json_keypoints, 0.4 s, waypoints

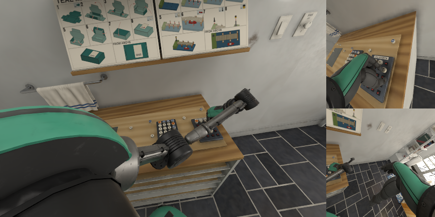R 478 -73 1282, 0 0 -100, 100 0 0, 96, tips 15 -12 123, 21 106 124, 4 106 125, -13 107 122, -28 104 102. L 590 167 806, 4 -8 -100, 3 -100 8, 11, tips 14 -28 124, 16 -63 125, 7 -43 71, -10 -40 66, -22 -38 58. Base. Head 43 34. Camera 125 60 1285, 52 56 -65, 67 -73 -10
{"right": {"points": [477.7, -73.3, 1402.3, 420.2, -73.1, 1282.0, 536.2, -73.1, 1282.5], "thumb": [14.9, -12.0, 123.1], "index": [21.1, 105.6, 124.2], "middle": [3.9, 106.3, 125.3], "ring": [-12.5, 106.7, 121.6], "little": [-28.1, 104.4, 102.2]}, "left": {"points": [585.9, 176.8, 925.9, 590.8, 152.0, 807.6, 589.9, 182.4, 805.2], "thumb": [14.5, -27.7, 124.3], "index": [15.6, -63.1, 124.6], "middle": [6.6, -43.4, 70.7], "ring": [-10.0, -40.4, 65.6], "little": [-21.6, -38.0, 58.4]}, "base": [0.0, 0.0, 0.000], "head": [0.750, 0.601]}

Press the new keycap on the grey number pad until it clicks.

{"right": {"points": [481.6, -72.5, 1400.6, 423.8, -72.5, 1280.6, 539.8, -72.5, 1280.7]}, "left": {"points": [587.5, 176.9, 907.2, 590.5, 149.4, 789.3, 589.5, 182.3, 786.2], "thumb": [14.7, -27.8, 124.4], "index": [14.6, -68.9, 125.9], "middle": [6.6, -43.3, 73.4], "ring": [-10.0, -40.5, 65.7], "little": [-21.0, -38.7, 59.5]}, "base": [0.1, 0.0, 0.000]}
